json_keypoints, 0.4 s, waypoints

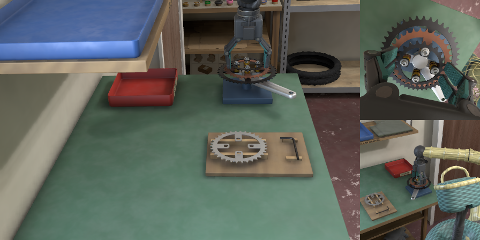R 675 -420 103, 0 0 -100, -97 25 0, 99. Camera 1052 818 667, -11 -86 -51, -99 16 -6
{"arm": {"points": [674.8, -419.5, 222.7, 732.6, -434.5, 102.8, 617.2, -405.2, 102.6]}}

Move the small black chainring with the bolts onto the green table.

{"arm": {"points": [674.8, -419.4, 231.7, 730.4, -433.9, 111.8, 619.7, -405.8, 111.5]}}
